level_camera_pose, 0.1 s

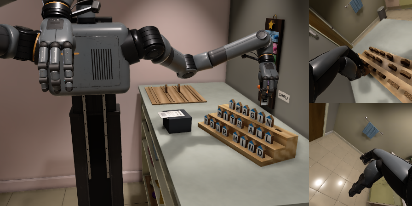R -197 159 681, 0 100 0, 14 0 -99, 96, tips 17 -13 122, 29 106 123, 6 107 125, -18 107 121. L 462 371 1270, 1 100 0, -1 0 100, 7, tips 17 -34 123, 24 -57 124, 6 -57 124, -14 -43 57. Base. Camera 1400, 0 30 95, 100 1 0
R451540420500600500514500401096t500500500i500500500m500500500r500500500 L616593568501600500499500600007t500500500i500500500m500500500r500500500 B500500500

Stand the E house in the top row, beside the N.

L616592566501600500504500600000t504476491i499514494m500511495
